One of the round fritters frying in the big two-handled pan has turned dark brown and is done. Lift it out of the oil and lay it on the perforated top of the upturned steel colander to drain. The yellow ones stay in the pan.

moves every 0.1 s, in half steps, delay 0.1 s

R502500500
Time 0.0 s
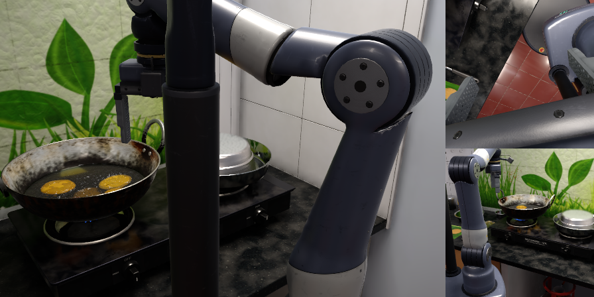C522 R477566415500600500599499488110e543526366

R490506506
R474516517
R453526529
R435536539
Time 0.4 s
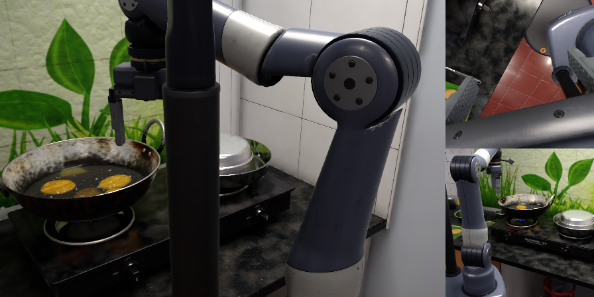C522 R473568417501600500599499488110e540526367

R423544546
R421546548
R421546548
R423546548
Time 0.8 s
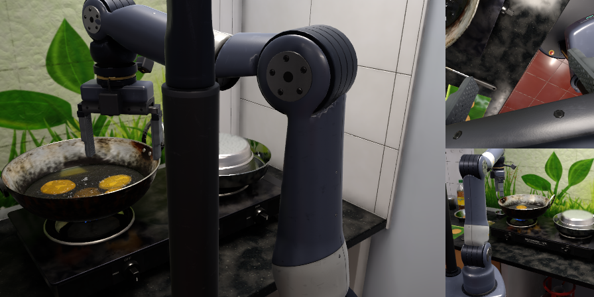C522 R456578427501600499599499488110e526527377

R419546548
R421544546502500502500
R425544546
R425544546
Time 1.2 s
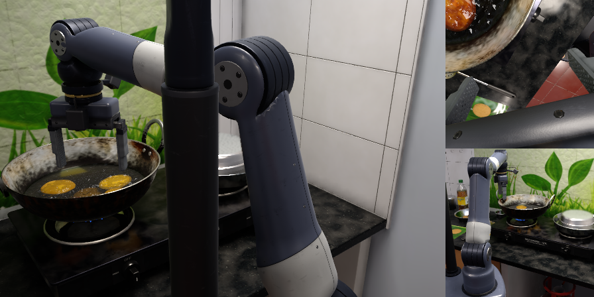C522 R438588438501600500599499488110e510531388

R437536537
R457524525
R476512515
hold
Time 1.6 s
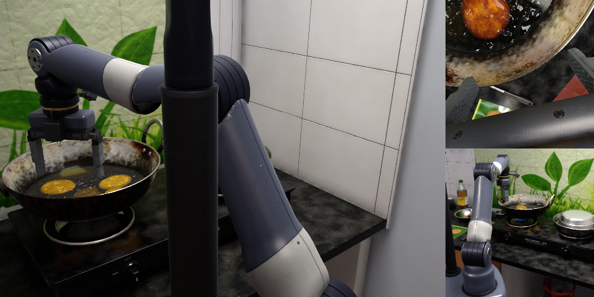C522 R426595445501600500599499488110e496539397

R502500500500500502500
hold
hold
hold
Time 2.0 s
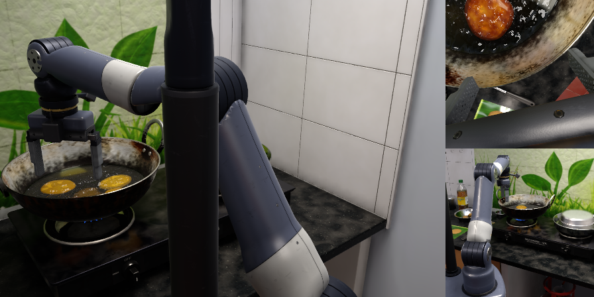C522 R425596446500600500599500488110e495540398

hold
R504496498
hold
hold
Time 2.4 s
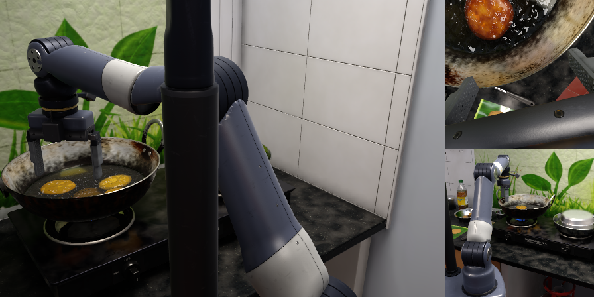C522 R426595446500600500599500488110e496540398

hold
R496512514500500500491
R487528532
R479550546
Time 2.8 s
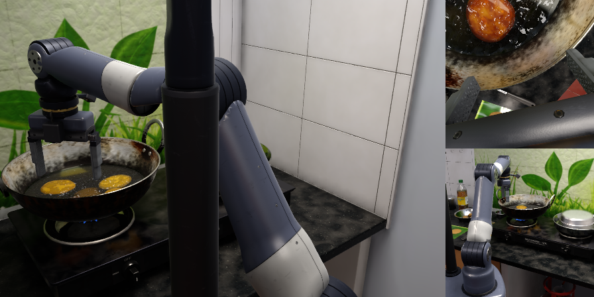C522 R425597448500600500599500488102e495540398

R477566553
R479578550
R483586540
R491574524
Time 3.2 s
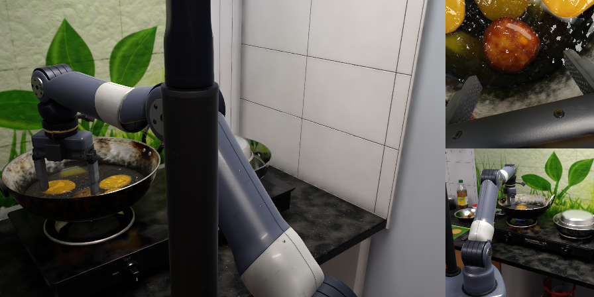C522 R420613459500600500599500488101e488548406

R496560512
R500544504
R500528502
R502514500
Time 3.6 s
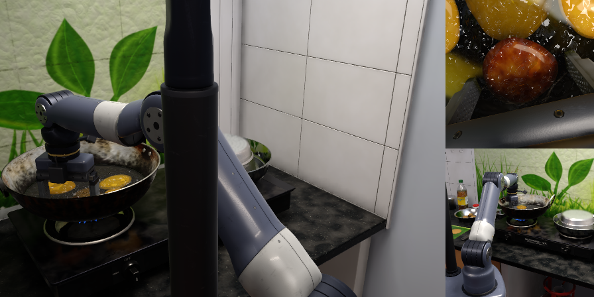C522 R419625461500600500599500488101e485552410

hold
hold
R502500498500500500460
R502500498500500500460
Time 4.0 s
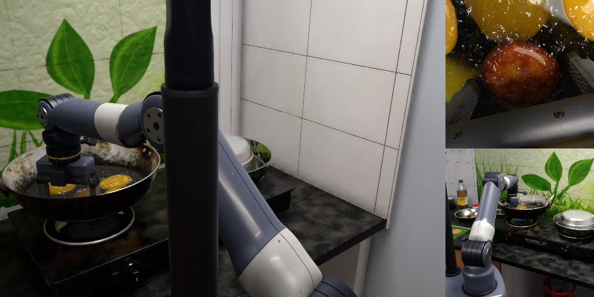C522 R419626462499600500599501488100e485552410

R502500498500500500464
hold
hold
hold
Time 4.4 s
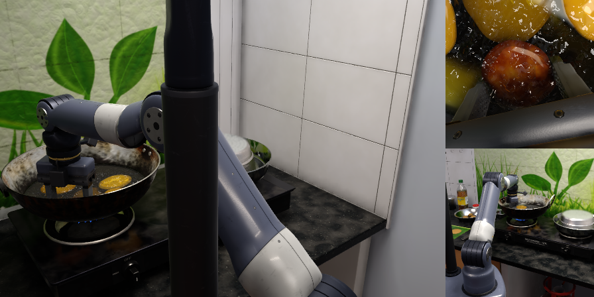C522 R419626461500600500599500488065e485552410

hold
hold
R502496500
R502484500
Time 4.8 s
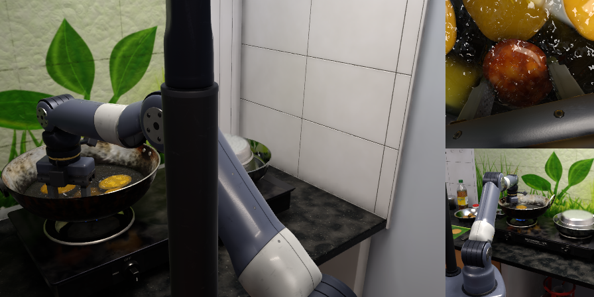C522 R419626461500600500599500488060e485552410

R504470500
R506450504
R508434510
R510420520
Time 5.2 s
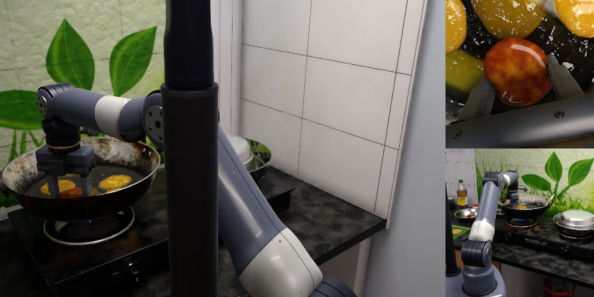C522 R419618463499600500599500488060e485552410

R515414530
R517430530
R517452526
R510474514
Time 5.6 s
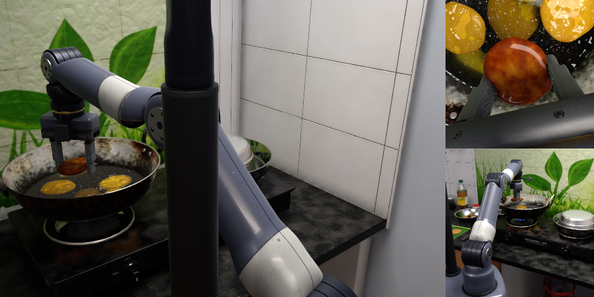C522 R422602469499600500599501488060e486553413

hold
hold
R502500500
hold
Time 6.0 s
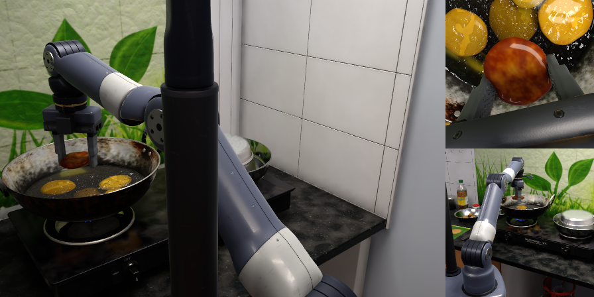C522 R422600470499600500599500488060e485554414

R508496500
R526488505502500500500
R548478515
R571468522502500500500
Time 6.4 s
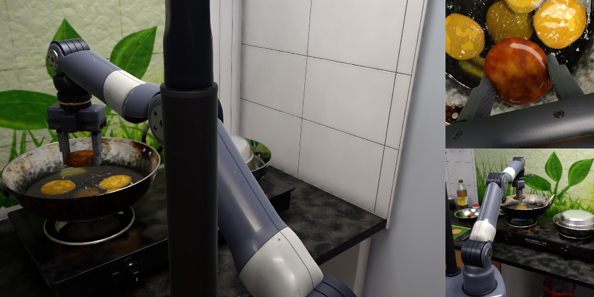C522 R426599471500600500599500488060e487553414

R589466532504500500500
R595468536
R595470540502500498500
R595474544504500498500
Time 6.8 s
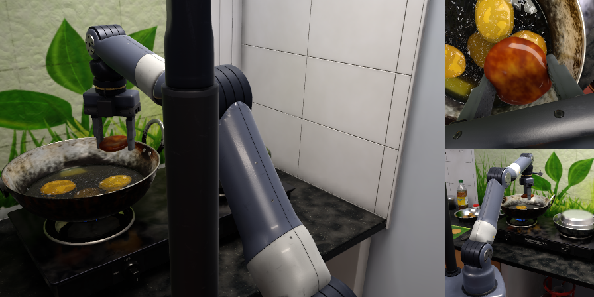C522 R445592478500600502599501488060e498545413

R593480548
R595482552504500500500
R591488554504500500500
R589492556504500498500
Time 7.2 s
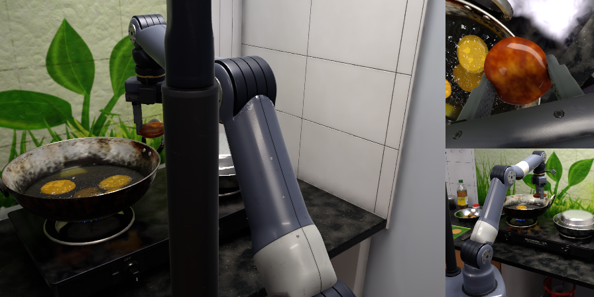C522 R465588489500600505599501488060e508542414

R587500562504500498500
R581508566504500500500
R576514570504500500500
R570524574504500498500
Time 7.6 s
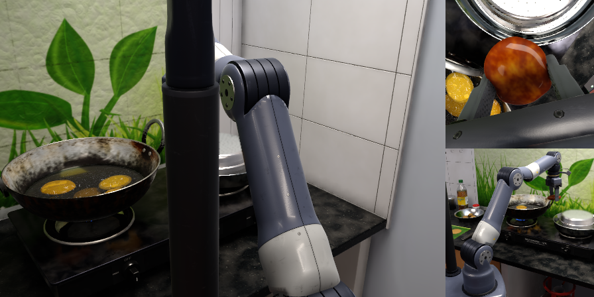C522 R484589504500600507599501489060e514544420

R562532579504500498500
R552538577504500500500
R544540573
R529530553
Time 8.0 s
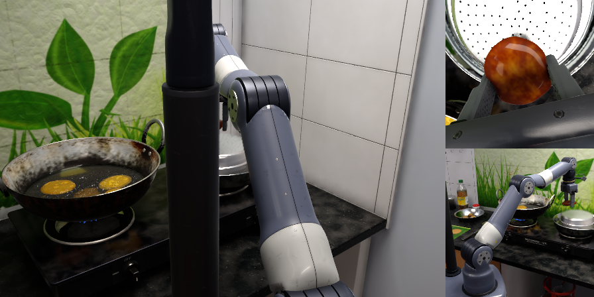C522 R496597521501600509599500489060e517553433

R517522534502500500500
R508508514
R502500502
hold
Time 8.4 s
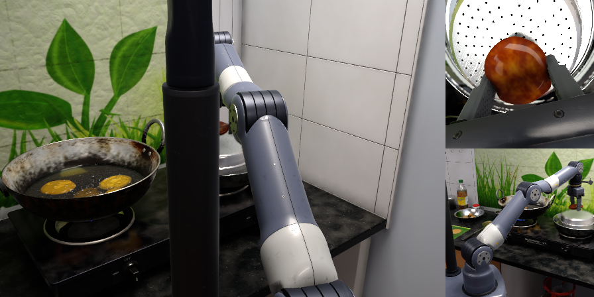C522 R499601528501600510599501489060e518562441

hold
hold
hold
R502496496
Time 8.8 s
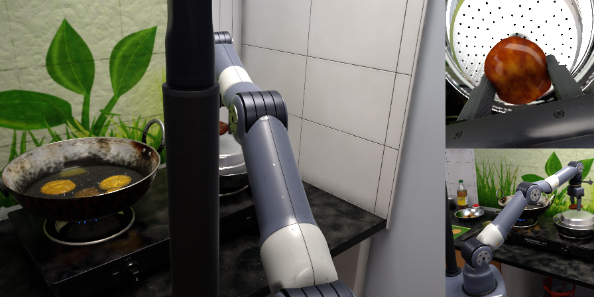C522 R499601528501600510599500489060e518562441

hold
hold
hold
R500510506
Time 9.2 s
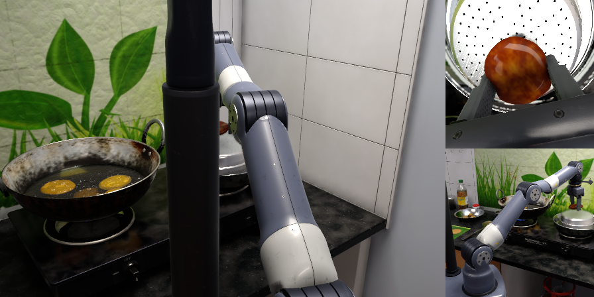C522 R499601528501599510599500489060e518562441

R498522514
R498530516
R500532512
R502526504
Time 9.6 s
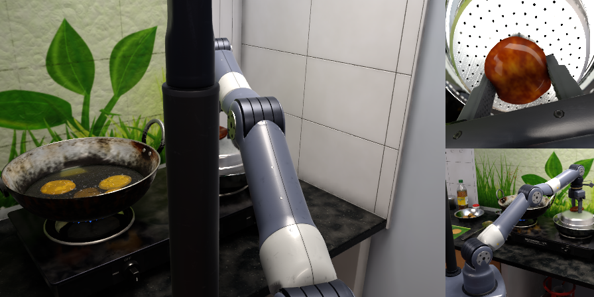C522 R499606531501600510599500489060e517566444

R502518500
hold
hold
hold
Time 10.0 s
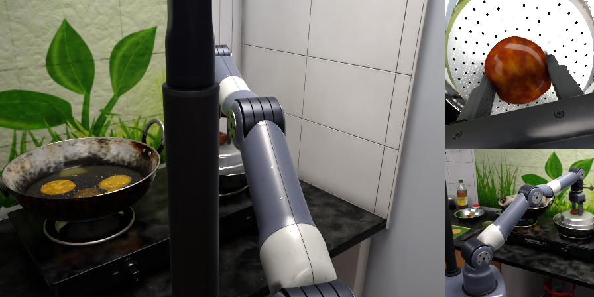C522 R499610531501600510599500489060e517566444

R502496498502500500540
R502496498502500500540
R502494496500500500540
R502492496500500500540
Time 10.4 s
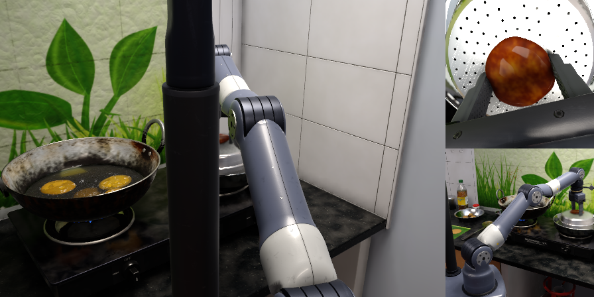C522 R499610531501599511599500489074e517565444

R502474496506500502500
R502452490510500502500
R507430474510500502500
R511420460506500502500
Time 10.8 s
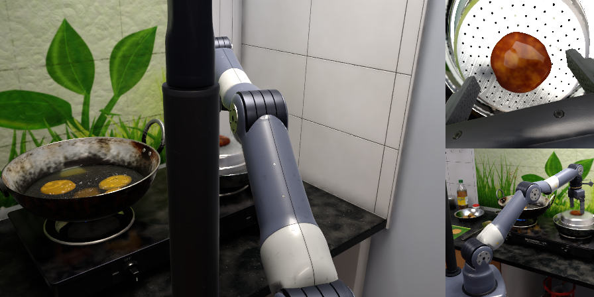C522 R499602530500599515599502489110e518561441

R515422446500502500500
R519432436494500498500
R517452442490500498500
R513470456490500498500
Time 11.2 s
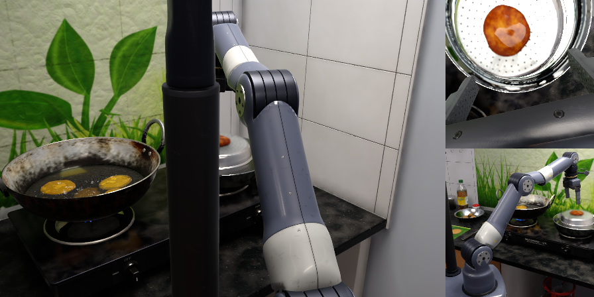C522 R502587518500599514599501489110e520550431

R507484476
hold
hold
hold
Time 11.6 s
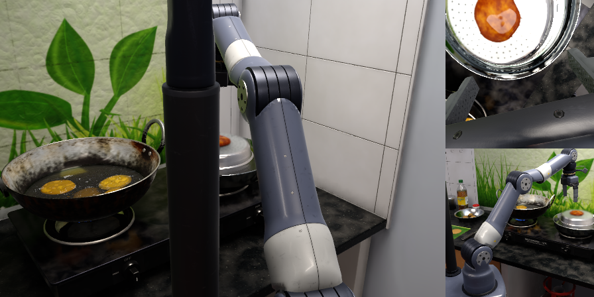C522 R503584514501599511599500488110e521548428

hold
hold
R502500498
hold
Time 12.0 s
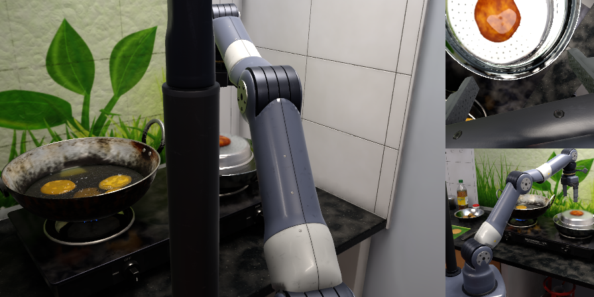C522 R503584514501599511599500488110e521548428

hold
hold
hold
hold
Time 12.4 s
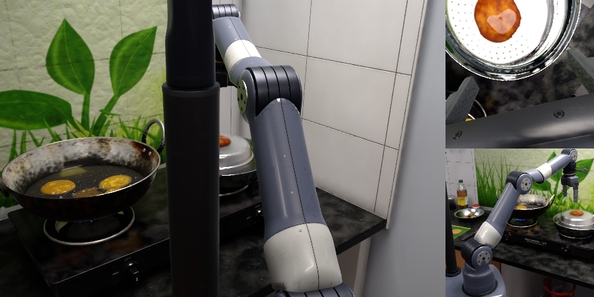C522 R503584514501599511599500488110e521548428

hold
hold
hold
hold
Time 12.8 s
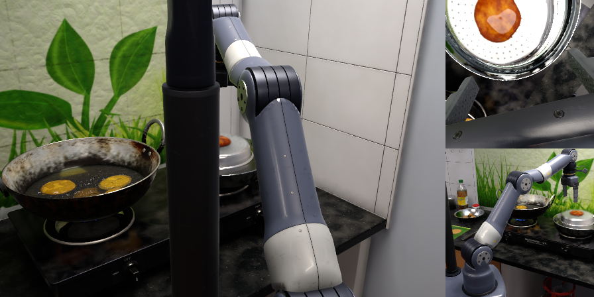C522 R503584514501599511599500488110e521548428

hold
hold
hold
hold
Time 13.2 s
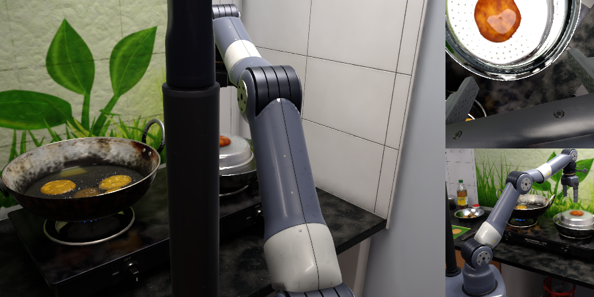C522 R503584514501599511599500488110e521548428

hold
hold
hold
hold
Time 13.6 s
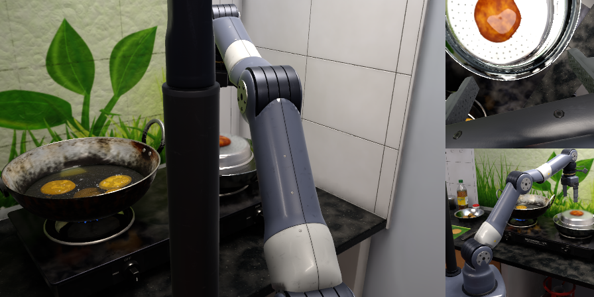C522 R503584514501599511599500488110e521548428

done
